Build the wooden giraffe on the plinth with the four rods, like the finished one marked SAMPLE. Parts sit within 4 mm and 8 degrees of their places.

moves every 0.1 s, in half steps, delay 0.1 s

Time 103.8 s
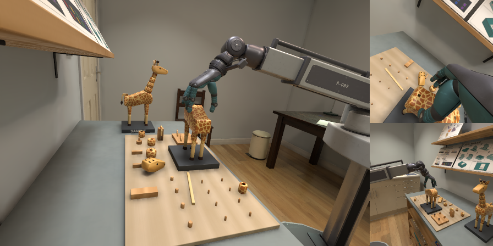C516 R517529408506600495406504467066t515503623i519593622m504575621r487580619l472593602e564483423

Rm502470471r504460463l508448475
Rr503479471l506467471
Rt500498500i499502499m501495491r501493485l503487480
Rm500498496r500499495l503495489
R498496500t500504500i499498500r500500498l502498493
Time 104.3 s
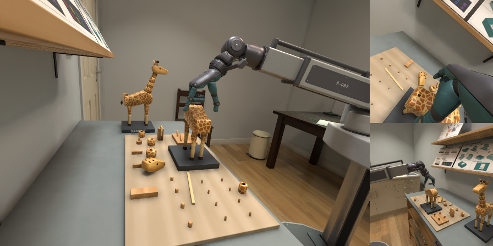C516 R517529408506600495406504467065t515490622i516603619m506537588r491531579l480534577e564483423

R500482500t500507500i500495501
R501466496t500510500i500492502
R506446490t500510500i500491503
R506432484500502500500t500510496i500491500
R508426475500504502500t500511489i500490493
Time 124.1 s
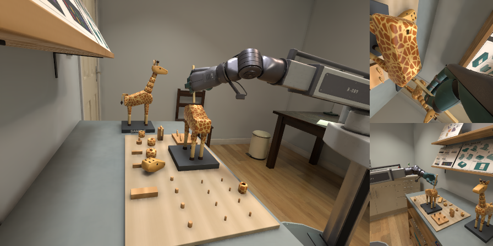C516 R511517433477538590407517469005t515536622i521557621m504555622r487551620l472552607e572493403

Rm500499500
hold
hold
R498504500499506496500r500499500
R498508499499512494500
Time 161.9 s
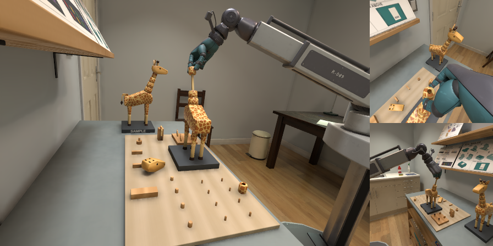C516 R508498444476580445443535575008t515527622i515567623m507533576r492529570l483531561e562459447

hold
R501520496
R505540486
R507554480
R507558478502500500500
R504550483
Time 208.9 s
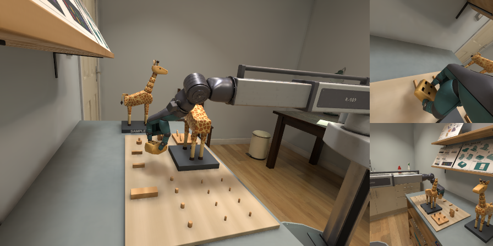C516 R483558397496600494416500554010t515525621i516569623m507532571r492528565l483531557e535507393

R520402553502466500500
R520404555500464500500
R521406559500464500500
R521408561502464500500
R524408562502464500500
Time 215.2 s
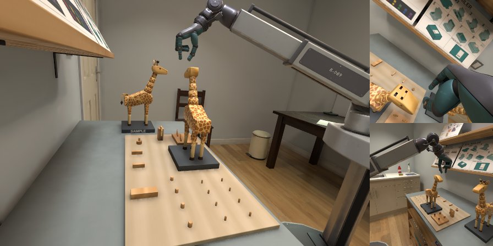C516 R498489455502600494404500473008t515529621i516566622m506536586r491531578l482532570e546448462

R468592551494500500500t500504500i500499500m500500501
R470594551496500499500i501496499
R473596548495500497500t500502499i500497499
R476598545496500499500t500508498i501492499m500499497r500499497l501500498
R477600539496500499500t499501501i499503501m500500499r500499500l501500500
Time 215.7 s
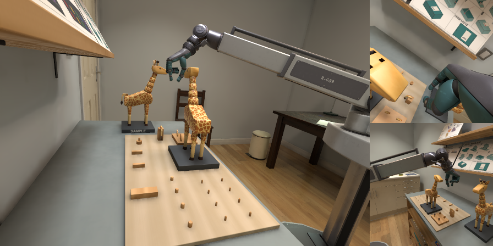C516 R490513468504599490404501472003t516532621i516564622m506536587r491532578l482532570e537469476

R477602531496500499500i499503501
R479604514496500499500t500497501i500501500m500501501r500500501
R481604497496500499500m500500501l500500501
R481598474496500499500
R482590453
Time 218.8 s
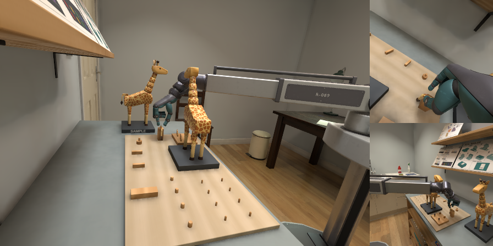C516 R480560457506598484404501471002t515533622i516563622m506536587r491531579l482532570e527511469

R503524495505502503500
R504526493
R503522495
R500514498
hold
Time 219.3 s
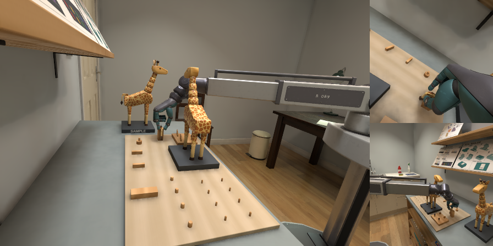C516 R481565456504599486404500472002t515533622i516563622m506536587r491531579l482532570e529515467

R500500500
Rt500501500i499505501
Rt500505500i500502500
Ri500500501
Rt500504500i500498500
Rt500504500i500499500
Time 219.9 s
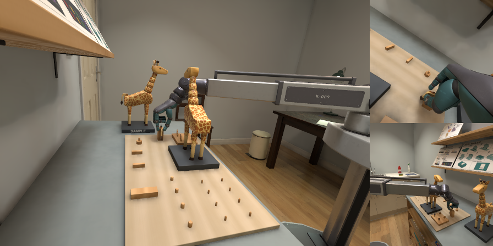C516 R481566456504599486404500472000t515536622i516565622m506536587r491531579l482532570e529515467

Rt500504500i500497500
Ri501496499
Rt500504500i501495499
Rt499505500
Ri499504501
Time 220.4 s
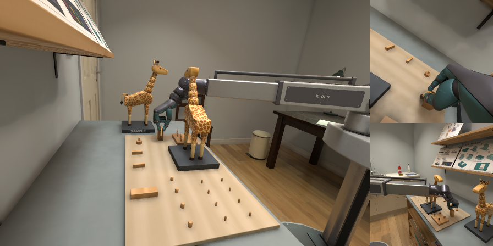C516 R481566456504599486404500472000t516539623i516560622m506536587r491531579l482532570e529515467

Rt499501499
Ri499503501
Ri501497500
Ri501496499
Rt500501499i501495499
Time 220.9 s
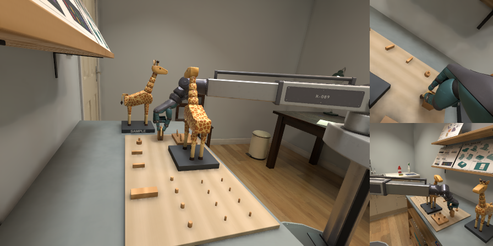C516 R481566456504599486404500472000t515539623i516563622m506537587r491531579l482532570e529515467

hold
Ri499504501
Rt499500500
Ri500502500
Rt499500500i501496499
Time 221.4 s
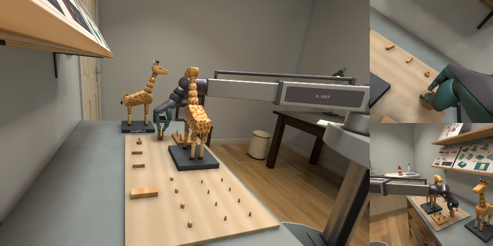C516 R481566456504599486404500472000t515539622i516562622m506536587r491531579l482532570e529515467

Ri500499500
Ri499503501
hold
Ri500499500
Ri501496499
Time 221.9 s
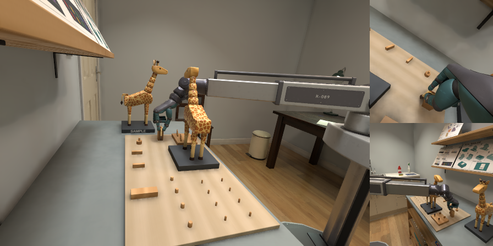C516 R481566456504599486404500472000t515538622i516563622m506536587r491531579l482532570e529515467

Ri501495499
hold
Ri499504501
hold
Ri499503501
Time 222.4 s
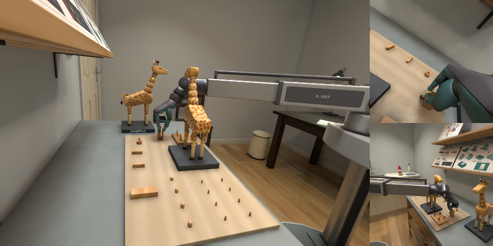C516 R481566456504599486404500472000t515538622i516560622m506536587r491531579l482532570e529515467

Ri500497500
Ri501496499
Ri501495499
hold
Ri499504501
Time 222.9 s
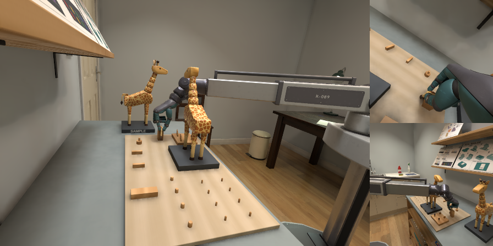C516 R481566456504599486404500472000t515538622i517558621m506536587r491531579l482532570e529515467

Rt500501500i499503501
Ri500499500
Ri500496499
Ri501496499
Ri501497499
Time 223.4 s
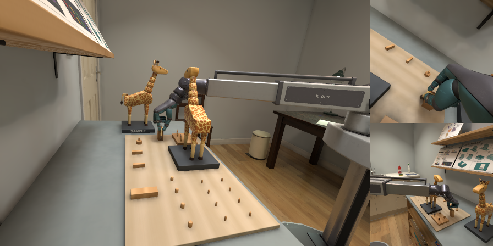C516 R481566456504599486404500472000t515538623i516558621m506536587r491531579l482532570e529515467

Ri500502500
Rt501507497i500499500m500500499r500500498l501500500
Rt502513495i501493498m500498496r500499496l501500497
Rt502516493i502487496r500499496l502499496
Rt501514494m500498496r500499496l502499496
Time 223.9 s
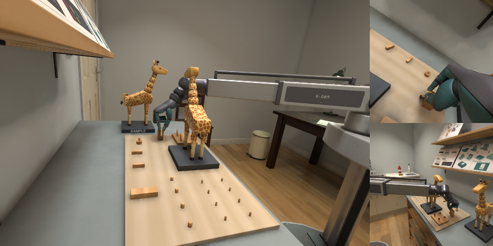C516 R481566456504599486404500472000t516540622i517557621m506536585r491531577l482532568e529515467

Rm500498496r500499496l502499496
Rm500498496r500499496l501499496
Rm500498496r500499496l501499496
Rm500498496r500499496l501500496
Rm501499496r500499496
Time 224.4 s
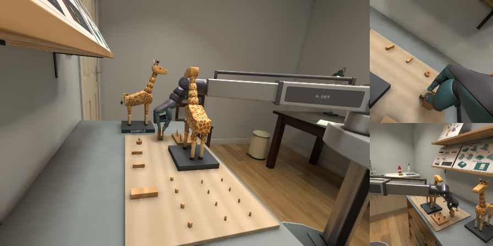C516 R481566456504599486404500472000t515541621i517557621m506535582r492529571l484530562e529515467

R500496500m501499496r500499496l500500498
R500492500m501499496r500499496l500500498
R500486500m500499496r500500496
R500480502m500499496l500501499
R502466501501500504500m500499496r500500497l500501499
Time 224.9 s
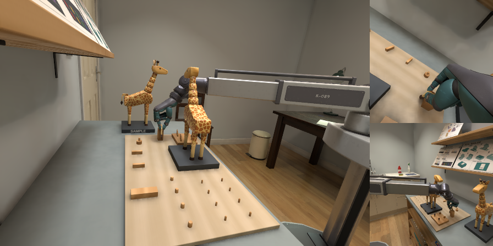C516 R481564456504599486404500472000t515541621i517557621m507534577r492528567l484530558e529514467

R505452505501500506500m500499496r500500497
R513432511500504515500m500499496
R522416515497510521500m500499496r500501498
R532410519497512528500
R534412522495516530500
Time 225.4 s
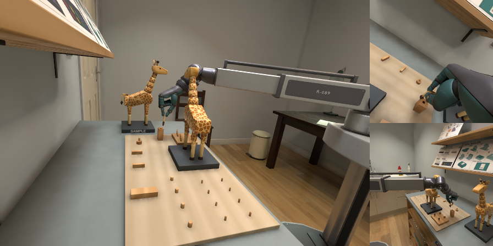C516 R484547458491599486403488477000t514541621i517557621m507533572r492529564l483531556e537503467

R534414522493518531500
R534418520491518531500
R536418520489520532500
R535418518489520530500t503513495m500500499
R537414515489520530500
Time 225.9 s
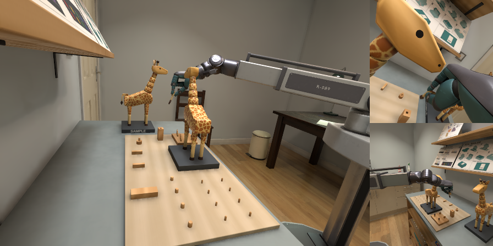C516 R492526463464592483408462493000t514541621i517557621m507532571r492529564l483531556e559493468

R539412515487520530500
R540408513486518528500
R539406509488516526500
R539404498489512523500
R538406488491508521500
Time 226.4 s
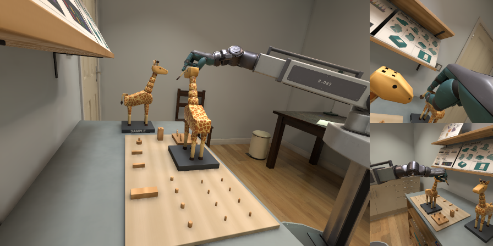C516 R503498466437576483422439514000t515541621i517557621m507533571r492529564l483531556e577484465

R531418476493502514500
R524434463496496509500
R514458449497492505500
R506478441498490499500
R495498429498486490500
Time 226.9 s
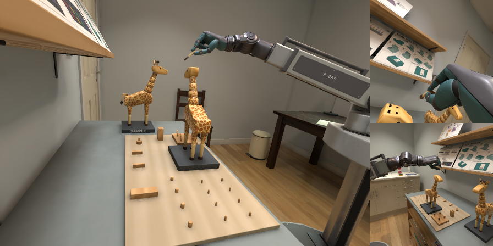C516 R509480456431569479428433516000t515541621i517557621m507533570r492529564l483531556e586474459

R490514418498482484500
R484530413500480477500
R481540416503480472500
R481546424504482468500
R481546433506484467500t504512495
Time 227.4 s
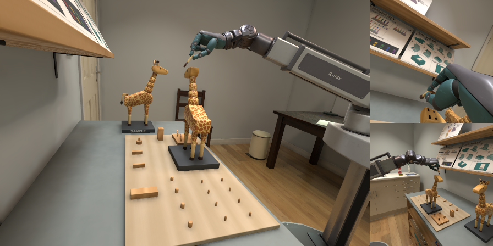C516 R507487433450581470415448503000t515541621i517557621m507533570r492529564l483531556e580471448

R482546438508484467500
R483546442510484467500
R485546448512486466500
R487546450512488466500
R489548449512490466500
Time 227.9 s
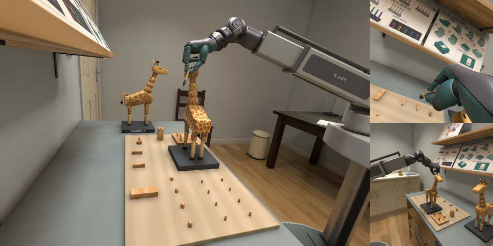C516 R504500417481594473404477487000t516541621i517557621m507533570r492529564l483531556e565468437

R490550451512490466500
R492554451514488467500
R498560451515488469500
R506568451515488469500
R513570455515490469500
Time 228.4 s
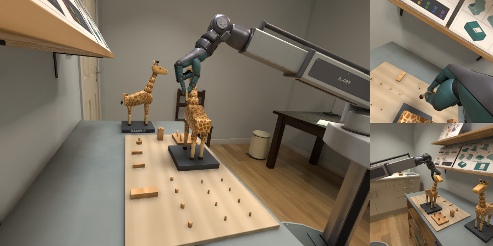C516 R503514405510598483403506478000t516541621i517557621m507533570r492529564l483531556e549470423

R525564469512492474500
R537554482508494482500
R538538497503498489500
R530522503
R516508504
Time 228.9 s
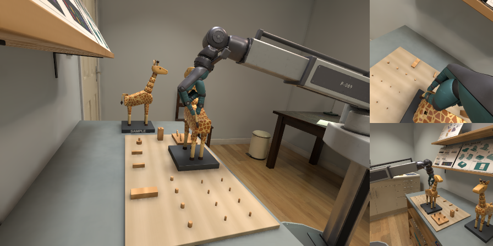C516 R512529398530595494408528473000t516541621i517557621m507533570r492529564l483531556e546479414

R505502503
hold
hold
R512500507501504498500
R523500511503508495500
R527500510503508497500
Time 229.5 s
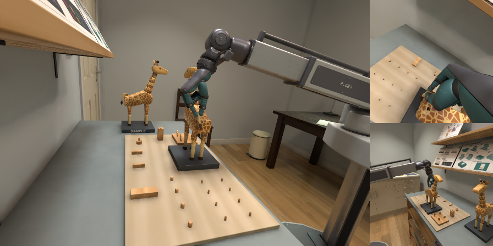C516 R515531399531595494408529475000t516541621i517557621m507533570r492529564l483531556e549480414

R523500509503508497500
R514506507
R505510503
R499510502
R499506502
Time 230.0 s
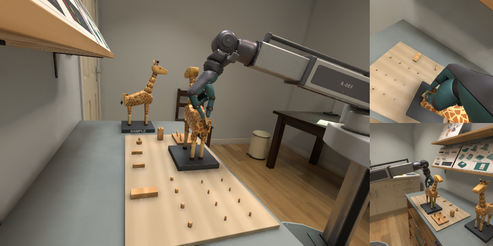C516 R520532400533594494407531480000t516541621i517557621m507533570r492529564l483531556e554481414

R496504501
hold
R496500501
R496500501500500502500
R500500502497500511500
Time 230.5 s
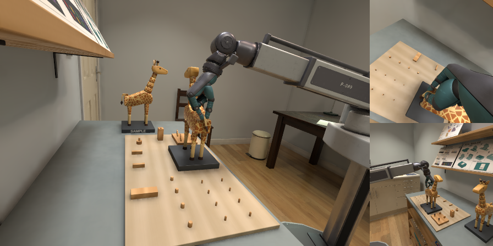C516 R519533400533594494407531480000t516541621i517557621m507533570r492529564l483531556e553482414

R505500505493500522500
R510500506490500527500t501512495i502487496
R509502504492500525500
R507504502493500520500
R503504503494500516500
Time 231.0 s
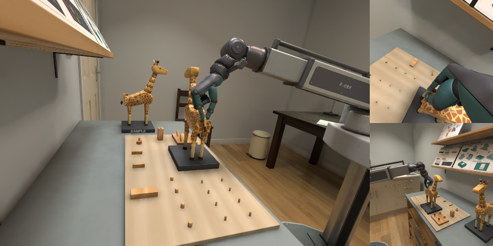C516 R520533400516598489403513479000t516541621i517557621m507533570r492529564l483531556e564485417

R503504505495500512500
R503502503498502509500
hold
hold
hold
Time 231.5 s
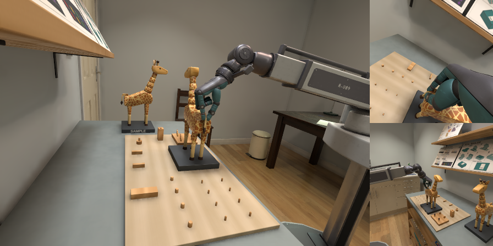C516 R521534401505599486402502479000t515540622i517556621m507533570r492529564l483531556e570488418

R499508502
R499514502t502510496i501491497
Rt500503499i500497499
Rt500499500i500501500r500500501
Rr500500501
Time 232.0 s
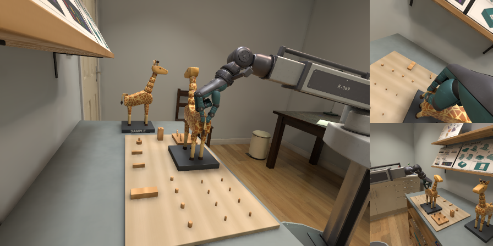C516 R521536401505599486402502479000t515540622i517557621m507533570r492529564l483531556e570490418

Rt500499500r500500499
Rt500499500i500501500r500500499
Rt501497500i500502501
Rt500494500i499505501m500500504r500500503l500499503
Rt500495500m500502509r499501507l500500505
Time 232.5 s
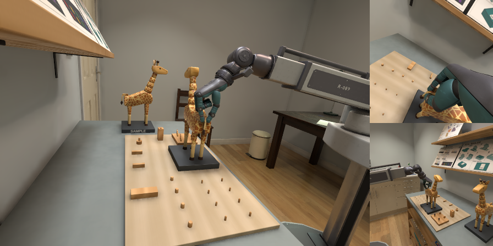C516 R521536401505599486402502479000t515537622i517559622m507533570r492529565l483531556e570490418

Rm500502511r499501505l499501509
Rm500503510r499500503l500501506
R499498502m499502507r500501503l500500506
R499484502m499502505r500501503l500500505
R501468504i500499500r500501503
